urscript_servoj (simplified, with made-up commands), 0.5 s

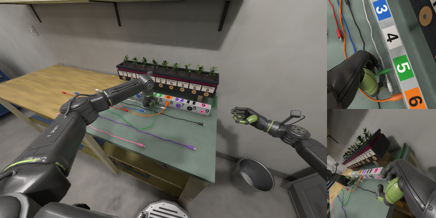R joints 37 60 -41 83 144 -41 1, 545 -242 110, -3 98 -21, 100 3 -1, 8, tips 17 30 106, 18 64 107, 6 44 74, -10 40 66, -22 39 60. L joints 78 30 -79 69 66 -80 135, 645 175 30, 29 -56 -77, -8 -82 56, 2, tips 17 -34 107, 18 -57 107, 7 -45 63, -10 -43 56, -22 -42 51. Torso joints 390. Base. Camera 105 15 505, 72 15 -68, 20 -98 0
right: servoj([0.6482, 1.0420, -0.7169, 1.4533, 2.5170, -0.7195, 0.0099])
right: rq_move(233)
right: set_thumb([0.017, 0.030, 0.106])
right: set_index([0.018, 0.064, 0.107])
right: set_middle([0.006, 0.044, 0.074])
right: set_ring([-0.010, 0.040, 0.066])
right: set_little([-0.022, 0.039, 0.060])
left: servoj([1.3661, 0.5280, -1.3722, 1.2104, 1.1546, -1.3962, 2.3603])
left: rq_move(248)
left: set_thumb([0.017, -0.034, 0.107])
left: set_index([0.018, -0.057, 0.107])
left: set_middle([0.007, -0.045, 0.063])
left: set_ring([-0.010, -0.043, 0.056])
left: set_little([-0.022, -0.042, 0.051])
set_torso([0.390])
set_base([0.000, 0.000, 0.0000])

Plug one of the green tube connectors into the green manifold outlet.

right: servoj([0.6499, 1.0398, -0.7179, 1.4493, 2.5161, -0.7214, 0.0100])
right: rq_move(232)
right: set_thumb([0.017, 0.029, 0.107])
right: set_index([0.017, 0.064, 0.107])
right: set_middle([0.006, 0.044, 0.075])
right: set_ring([-0.010, 0.041, 0.066])
right: set_little([-0.021, 0.039, 0.060])
left: servoj([1.3688, 0.5099, -1.3700, 1.1755, 1.1536, -1.3915, 2.3448])
left: rq_move(255)
left: set_thumb([0.019, -0.042, 0.104])
left: set_index([0.019, -0.051, 0.103])
